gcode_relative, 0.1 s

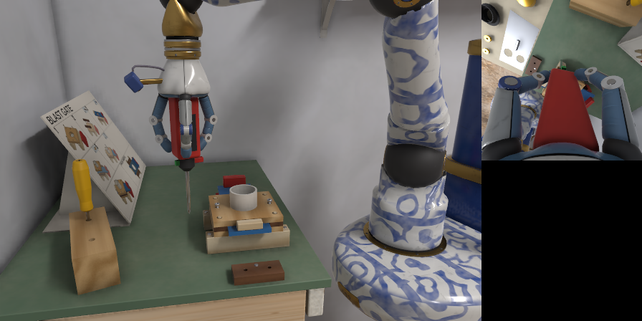R 484 -117 1071, 4 0 -100, -22 -98 -1, 41, tips 0 -27 145, 27 16 146, -24 13 145. Base. Camera 639 493 1248, -37 -87 -31, -92 40 -1

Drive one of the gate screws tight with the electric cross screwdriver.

G91 G1 X-23.0 Y2.6 Z2.3 A0.0 B0.0 C0.0 S26.4
